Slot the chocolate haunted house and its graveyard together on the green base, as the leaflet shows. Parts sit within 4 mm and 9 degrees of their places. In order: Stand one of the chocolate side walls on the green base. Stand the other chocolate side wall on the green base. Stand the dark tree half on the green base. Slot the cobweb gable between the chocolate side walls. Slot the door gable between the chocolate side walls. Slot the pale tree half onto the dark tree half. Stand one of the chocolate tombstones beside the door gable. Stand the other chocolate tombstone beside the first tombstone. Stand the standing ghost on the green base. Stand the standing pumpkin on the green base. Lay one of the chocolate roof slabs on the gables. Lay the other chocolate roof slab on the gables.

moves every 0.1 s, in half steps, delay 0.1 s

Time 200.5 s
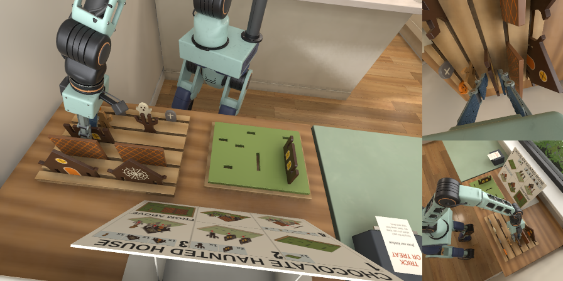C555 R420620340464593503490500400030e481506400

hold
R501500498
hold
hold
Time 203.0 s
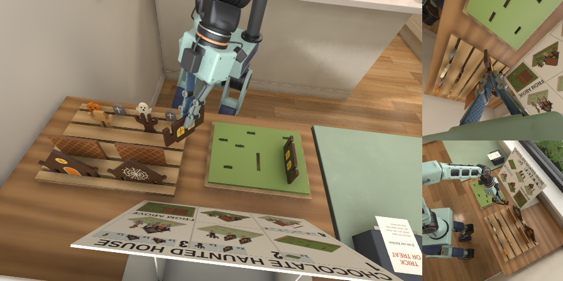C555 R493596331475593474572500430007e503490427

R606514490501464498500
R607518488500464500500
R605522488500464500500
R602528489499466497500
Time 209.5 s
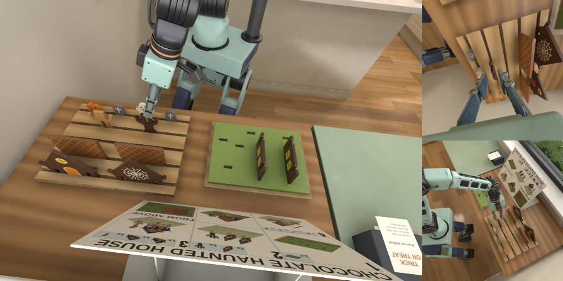C555 R464604349467594502490499401030e499492421

R498506499
R489532500
R478562502
R480558503501500498500
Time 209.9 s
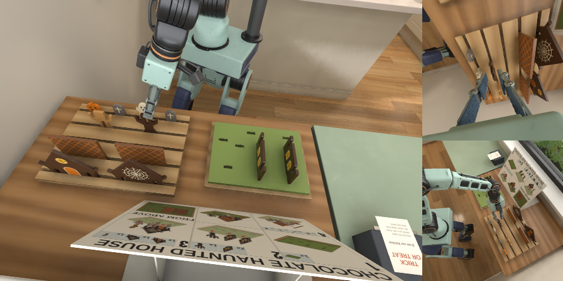C555 R463607349467594502490499400030e499492419

R489534502
R496512500
hold
hold
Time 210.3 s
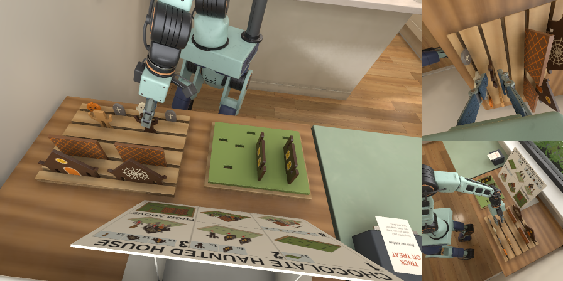C555 R460616350468595502490499400030e497495414

R500500500500500500470
hold
hold
hold
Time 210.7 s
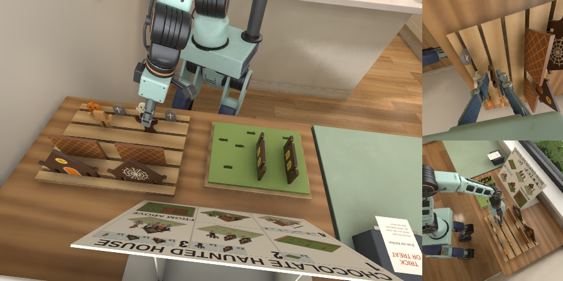C555 R460616350468595503490499400011e497495414

hold
hold
hold
hold
R501474498
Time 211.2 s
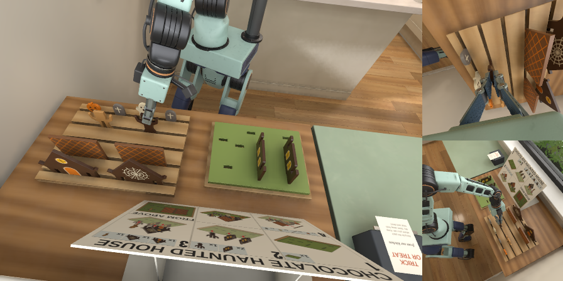C555 R460616350468595503490499400007e497495414

R506450496
R529448485
R557460472
R579472461
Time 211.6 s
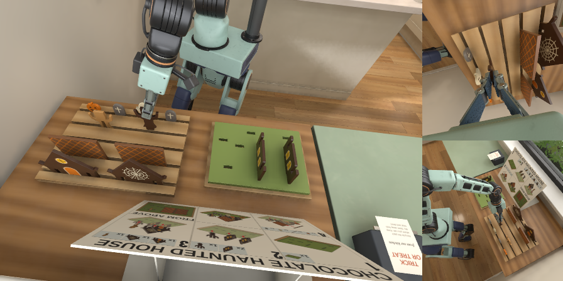C555 R462608348468595502490499400007e498493418

R586486457
R590494454
R589498456
R591500457501498498500e517518461
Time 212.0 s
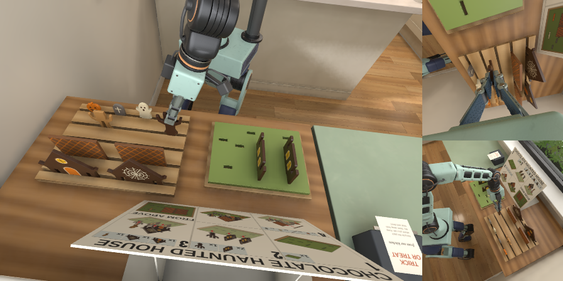C555 R483604338468595503490499401007e504496411

R591500455e517522459
R590504454
R589506456
R586510457
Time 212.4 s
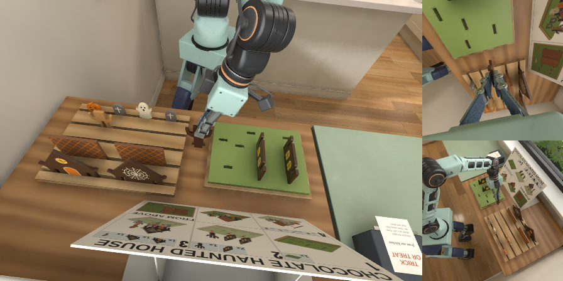C555 R501604329468595503490500400007e508500404

R579516459
R561524469
R539526482
R518516492
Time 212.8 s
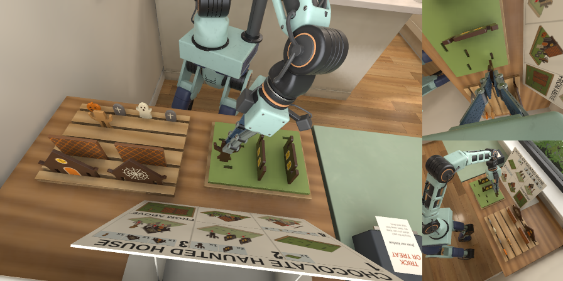C555 R518607320468595503490500400007e515507395

hold
hold
hold
R500502500
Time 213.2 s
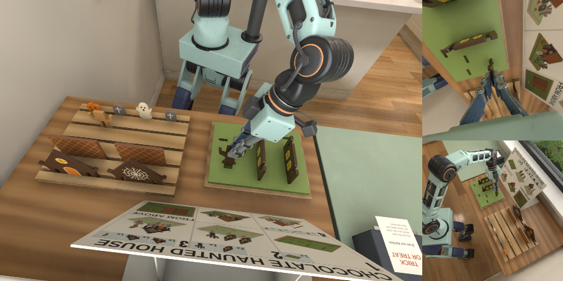C555 R520609319469595502491499400007e516508393

R501506498
R499508497500502500500
R499510497
R500510500
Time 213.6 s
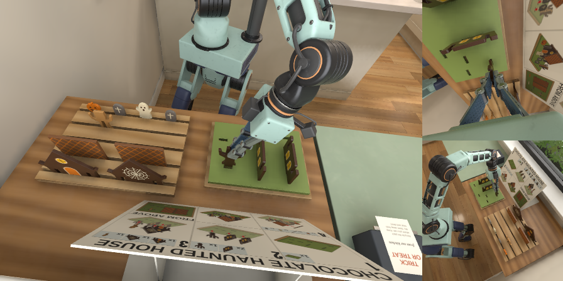C555 R520611319469595503490500401007e516509393

R502512501
R500510500
R500510500
R500510500
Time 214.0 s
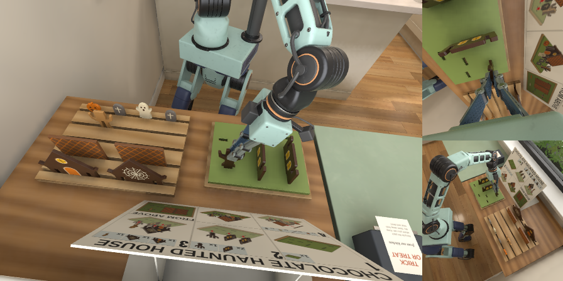C555 R520613319469595503490500401007e516509392

R500512500
R500510500
hold
hold
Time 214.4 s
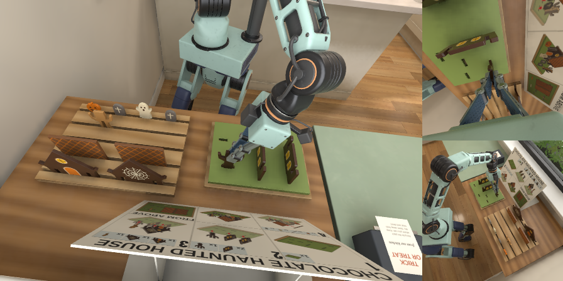C555 R520615319468595503490499401007e517510391

R500500500
hold
hold
hold
R500500500500500500523
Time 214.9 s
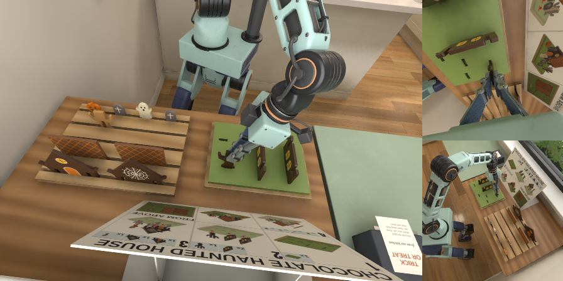C555 R520615319469595503490499401007e516510391

hold
hold
hold
hold
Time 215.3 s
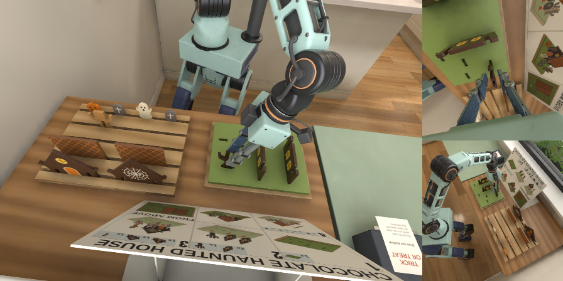C555 R520615319469595503490499401030e516510391

hold
R500496500
R500478500
R494458498
R475440493
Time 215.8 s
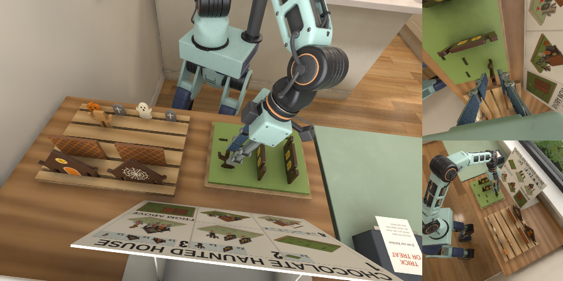C555 R520611319469595503490499401030e516509392

R450436486
R424446480501500503500
R408460477
R401470474501500503500
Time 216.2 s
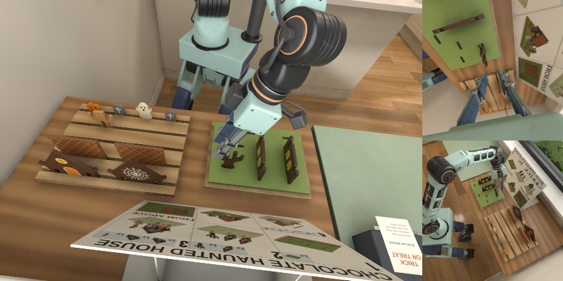C555 R505598315468595503490500401030e510506395

R398476475499500504500
R400482476499500504500
R398484475500500504500
R398490475500500504500
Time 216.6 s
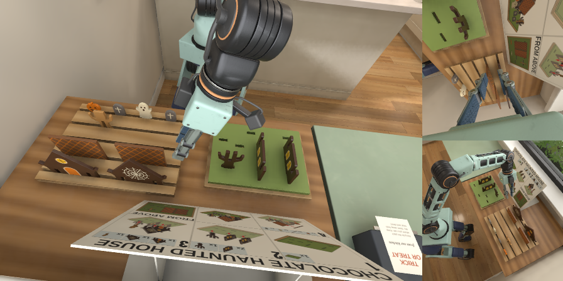C555 R485594311466594503490499401030e505507394

R411500480
R433512486499500504500
R456518492
R482512496
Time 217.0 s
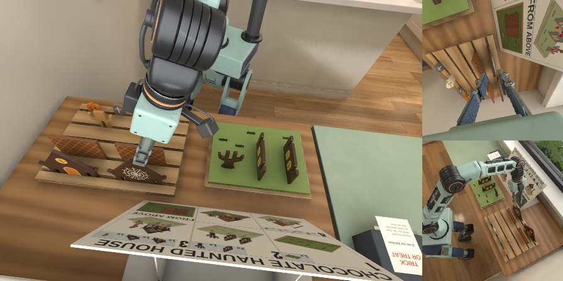C555 R467595307464593503490500401030e499510390

hold
hold
R492520504
R483542506
